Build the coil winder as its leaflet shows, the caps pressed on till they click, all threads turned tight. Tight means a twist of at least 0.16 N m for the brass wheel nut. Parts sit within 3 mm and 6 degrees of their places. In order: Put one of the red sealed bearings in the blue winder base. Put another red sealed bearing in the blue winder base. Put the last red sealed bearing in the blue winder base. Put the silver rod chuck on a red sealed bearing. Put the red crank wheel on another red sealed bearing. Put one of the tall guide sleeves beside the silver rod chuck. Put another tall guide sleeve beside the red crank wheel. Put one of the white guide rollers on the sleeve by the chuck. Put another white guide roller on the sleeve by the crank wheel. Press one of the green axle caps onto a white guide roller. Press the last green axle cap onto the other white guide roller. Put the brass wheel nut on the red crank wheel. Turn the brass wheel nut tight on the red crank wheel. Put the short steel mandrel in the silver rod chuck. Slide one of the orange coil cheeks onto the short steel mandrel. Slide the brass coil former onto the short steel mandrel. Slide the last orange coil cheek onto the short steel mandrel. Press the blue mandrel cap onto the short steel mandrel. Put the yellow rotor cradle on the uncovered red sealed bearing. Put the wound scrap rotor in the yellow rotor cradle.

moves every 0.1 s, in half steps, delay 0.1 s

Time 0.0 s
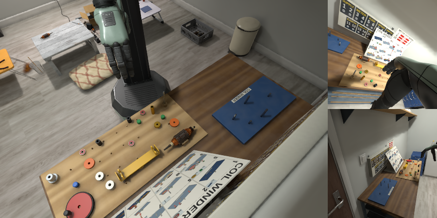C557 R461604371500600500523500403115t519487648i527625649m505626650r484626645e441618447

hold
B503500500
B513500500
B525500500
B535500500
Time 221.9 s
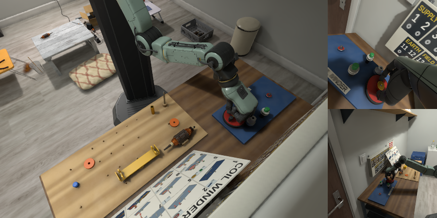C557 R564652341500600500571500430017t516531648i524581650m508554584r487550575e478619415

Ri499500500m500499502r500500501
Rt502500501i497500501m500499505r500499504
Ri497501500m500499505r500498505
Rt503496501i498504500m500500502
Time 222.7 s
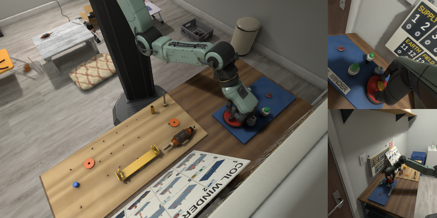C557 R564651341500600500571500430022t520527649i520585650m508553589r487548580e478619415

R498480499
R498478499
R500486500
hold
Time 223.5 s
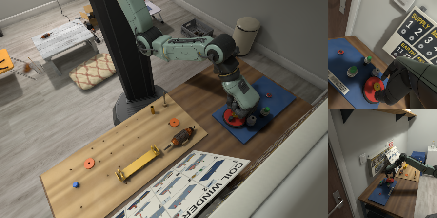C557 R563645341500600500571500430021t520528649i520585650m508553590r487548580e479618414

R417466521505502494500t500506500i501494500
R404476525505502494500t500505500i501494500
R399482527505502494500
R398486529507504494500t500503499i500495499r500500499
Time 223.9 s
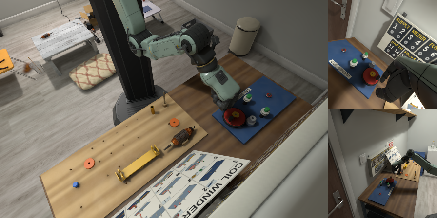C557 R544637346506600502570497429008t520537649i521576650m508553590r487548580e469623419

R399488527507504494500t500509497i501490497m500500497r500501497
R399488527508502493500t499500500i499500500m500499500r500501500
R397488526508502493500i499503501m500500501r500500501
R397488526505504494500t500496501
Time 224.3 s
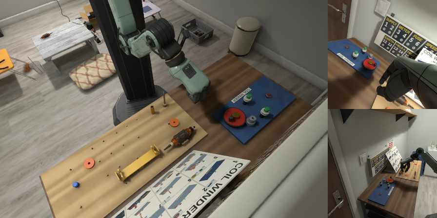C557 R521634353513599506568496427001t519541648i521571649m508552589r487549579e456628428

R399490527505504494500
R406492526506502496500i500501500
R416496522505500498500
R437502517503500499500
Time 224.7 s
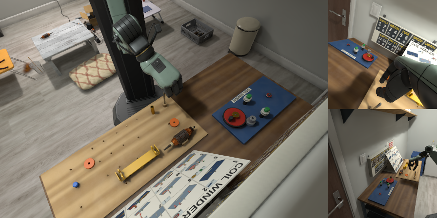C557 R500631359518598509566495425005t520539648i521573650m508553590r487548580e447630437

R456506513503500499500
R477504507
hold
hold
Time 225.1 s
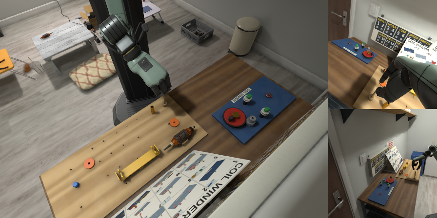C557 R492632361519598510566494425005t520539648i521574650m508553590r487548580e444631442

hold
R500524500
R500548500
R500560500500502500500
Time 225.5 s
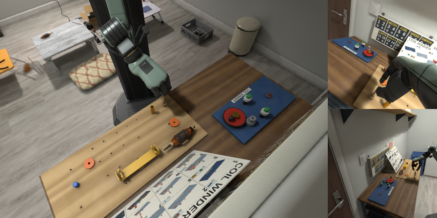C557 R492634361519598510566495425005t520539648i521574650m508553590r487548580e444631443

R500562500
R500552500
R500538500
R500528500
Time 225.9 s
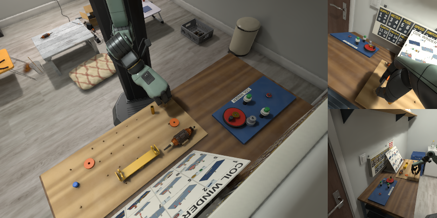C557 R492648361519598510565496424005t520539648i521574650m508553590r487548580e443631451

R500520500
R500510500
hold
hold
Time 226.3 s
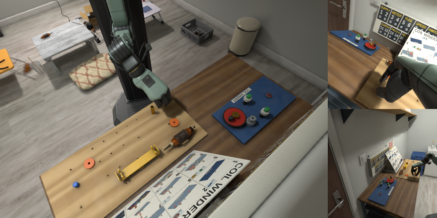C557 R492652361519598510565495424005t520539648i521574650m508553590r487548580e442631453

hold
Rt500502500i500498500
Rt500504500i500496500
hold
Rt500504500i501496500
Rt500503500i501496500
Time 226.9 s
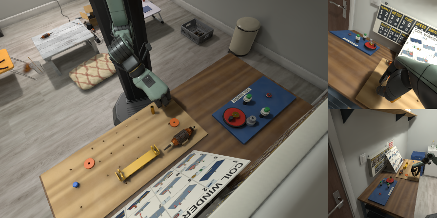C557 R492652361519598510565495424000t520542648i521570650m508553590r487548580e442631453

Rt500503500i501496500
Rt500501500i500496500
Rt500503499i500496499m500500499
Rt501509497i501492497m500499496r500500497
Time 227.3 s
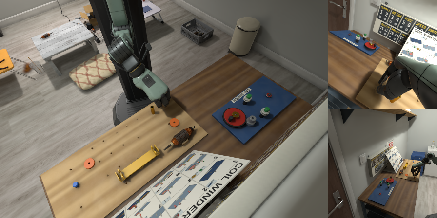C557 R492652361519598510565495424000t520544649i522567651m508553590r487548580e442631453

Rt501514495i502488495r500500496
Rm500500496
Rt501513496i502487495m500500496r500500497
Rm500500496r500500497
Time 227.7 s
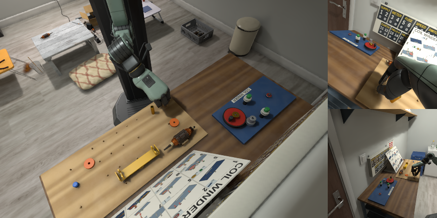C557 R492652361519598510565495424000t519546648i522566650m508552585r487548576e442631453

Rm500500496r500500497
Rm500500496r500501497
R500492500m500500496r500501497
R500476500
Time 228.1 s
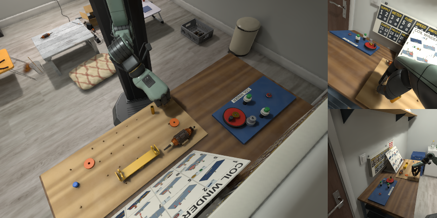C557 R492652361519598510565495424000t519546648i522566650m508552580r487549572e442631453

R508462497m500501497r500501497
R519454493
R542460487
R573472477500498500500m500501499r500502499
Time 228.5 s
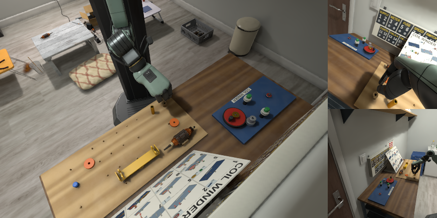C557 R495643360519598510565495424000t519546648i522566650m508553576r487550568e443631449

R592484473
R598488471500498500500
R596490470500498500500
R595492472500498500500
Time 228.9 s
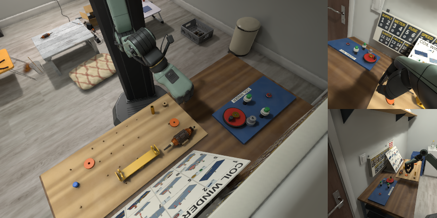C557 R515640354518598511566496425000t519546648i522566650m508554576r487552568e449630436

R595492472
R596492470499496497500
R598494471
R596494470498498499500
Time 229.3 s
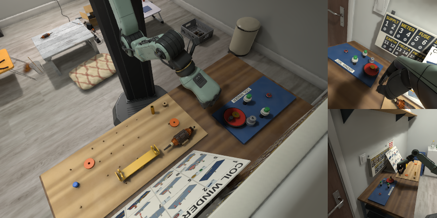C557 R537638348517598512568497427000t519546648i522566650m508554576r487552568e459627423

R596492470500498500500
R596492470
R593494471498498499500
R593496471
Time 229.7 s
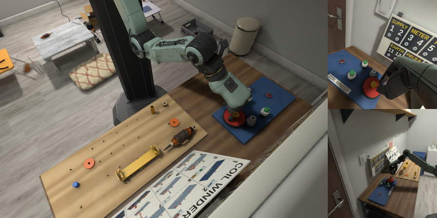C557 R558637341516598513570498428000t519546648i522566650m508554576r487552568e473620412

R583496473
R567500481499498497500
R545504484
R527510489
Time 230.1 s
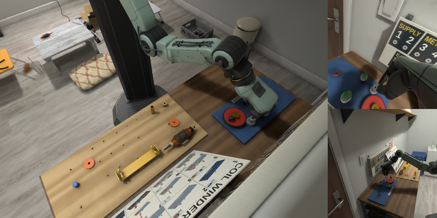C557 R574636336516598513571498429000t519546648i522566650m508554576r487552568e484612405

R513512495
hold
hold
hold
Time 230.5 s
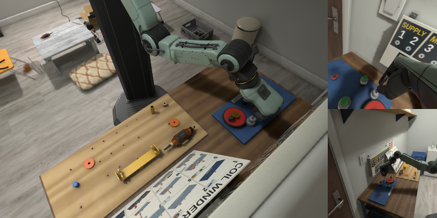C557 R579638335517598513571497429000t519546648i522566650m508554576r487552568e487610404

hold
hold
R499500497
hold
hold
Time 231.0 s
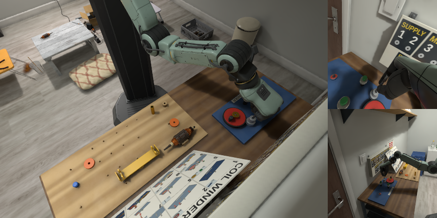C557 R578638335517598512571497429000t519546648i522566650m508554576r487552568e486610404

hold
Rt503512496
R497504501499500497500
R497508501
R497508501
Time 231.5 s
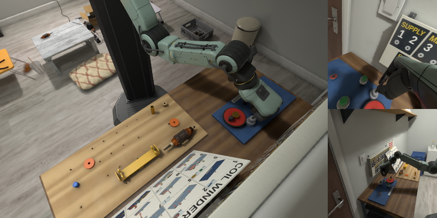C557 R578638335518598512571496429000t520546648i522566650m508554576r487552568e486611404

R500508500
R500510500
R500510500
R499510502
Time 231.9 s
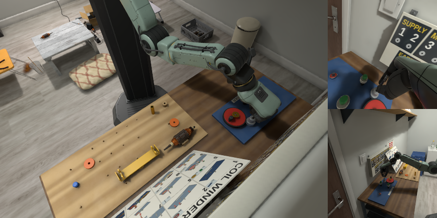C557 R578641335518598512571496429000t520546648i522566650m508554576r487552568e485611405

R499510502
R500510500
R500510500
R500510500
